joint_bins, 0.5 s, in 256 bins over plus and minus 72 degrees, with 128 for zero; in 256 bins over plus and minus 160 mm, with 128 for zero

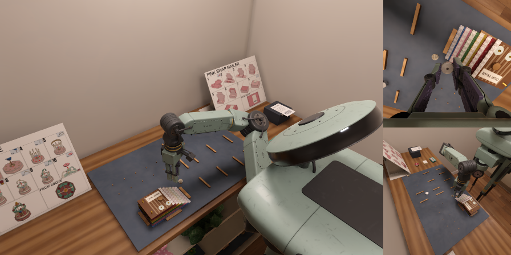R joints 48 111 -62 117 -58 103 -126, 569 111 915, 0 0 -100, -42 91 0, 24. Torso joints 500. Base. Camera -26 522 1685, 62 -51 -60, -64 -77 1

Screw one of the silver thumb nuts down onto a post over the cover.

96 131 123 113 125 130 108 42 128 128 128 128
